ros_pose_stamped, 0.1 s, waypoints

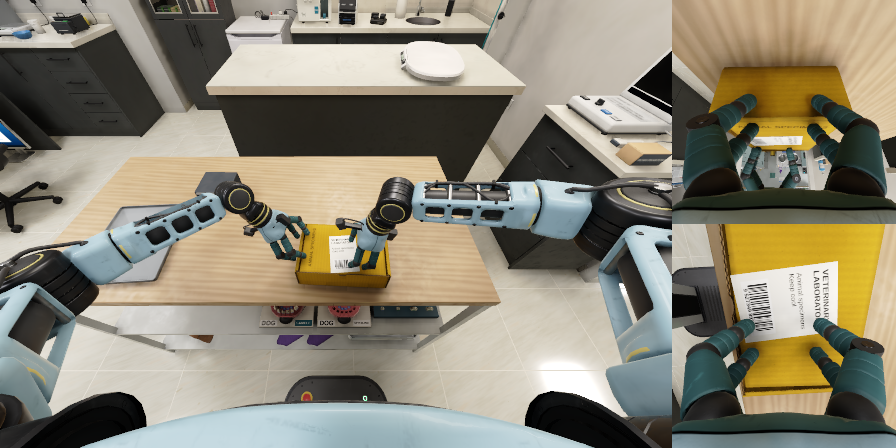R 441 -60 98, 7 24 -97, 100 -5 6, 60, tips 18 -38 131, 19 38 131, -19 39 131, -19 -38 130. L 475 103 83, -1 -53 -85, 100 -6 3, 56, tips 19 36 131, 19 -36 131, -19 -38 131, -19 36 131. Base. Head 0 52. Camera 124 0 626, 62 0 -79, 0 -100 0
right_pose: {position: {x: 0.4409, y: -0.0604, z: 0.0978}, orientation: {x: -0.718, y: -0.685, z: -0.110, w: 0.064}}
right_gripper: {position: 0.0601}
right_thumb: {thumb_x: 0.0183, thumb_y: -0.0379, thumb_z: 0.1308}
right_index: {index_x: 0.0186, index_y: 0.0384, index_z: 0.1312}
right_middle: {middle_x: -0.0186, middle_y: 0.0386, middle_z: 0.1312}
right_ring: {ring_x: -0.0186, ring_y: -0.0381, ring_z: 0.1303}
left_pose: {position: {x: 0.4749, y: 0.1030, z: 0.0832}, orientation: {x: 0.701, y: 0.657, z: -0.192, w: 0.200}}
left_gripper: {position: 0.0559}
left_thumb: {thumb_x: 0.0187, thumb_y: 0.0359, thumb_z: 0.1311}
left_index: {index_x: 0.0186, index_y: -0.0362, index_z: 0.1313}
left_middle: {middle_x: -0.0186, middle_y: -0.0377, middle_z: 0.1311}
left_ring: {ring_x: -0.0186, ring_y: 0.0358, ring_z: 0.1308}
base: {forward: 0.0000, left: 0.0000, turn_left: 0.000}
head: {pan: -0.002, tilt: 0.909}

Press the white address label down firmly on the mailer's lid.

right_pose: {position: {x: 0.4417, y: -0.0568, z: 0.0872}, orientation: {x: -0.718, y: -0.684, z: -0.109, w: 0.064}}
right_gripper: {position: 0.0605}
right_thumb: {thumb_x: 0.0183, thumb_y: -0.0381, thumb_z: 0.1308}
right_index: {index_x: 0.0186, index_y: 0.0387, index_z: 0.1313}
right_middle: {middle_x: -0.0186, middle_y: 0.0382, middle_z: 0.1312}
right_ring: {ring_x: -0.0186, ring_y: -0.0383, ring_z: 0.1309}
left_pose: {position: {x: 0.4732, y: 0.1040, z: 0.0704}, orientation: {x: 0.699, y: 0.666, z: -0.189, w: 0.181}}
left_gripper: {position: 0.0562}
left_thumb: {thumb_x: 0.0187, thumb_y: 0.0358, thumb_z: 0.1309}
left_index: {index_x: 0.0186, index_y: -0.0365, index_z: 0.1314}
left_middle: {middle_x: -0.0186, middle_y: -0.0362, middle_z: 0.1314}
left_ring: {ring_x: -0.0186, ring_y: 0.0331, ring_z: 0.1316}
base: {forward: -0.0005, left: -0.0004, turn_left: 0.000}
head: {pan: -0.003, tilt: 0.906}
